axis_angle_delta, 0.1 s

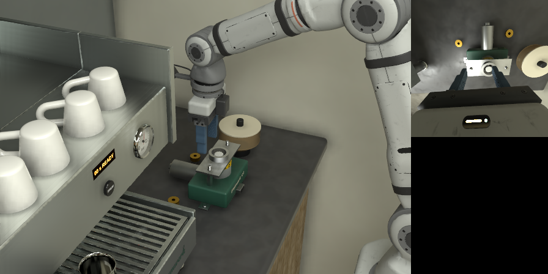R 534 -122 144, 1 0 -100, 3 -100 0, 58. Base. Camera 121 906 864, 32 -78 -54, -93 -37 0

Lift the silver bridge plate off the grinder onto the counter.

position: -1.6 -2.3 -1.6; rotation: -0.11 0.20 -0.97 2.3
base: 0.0 0.0 0.0
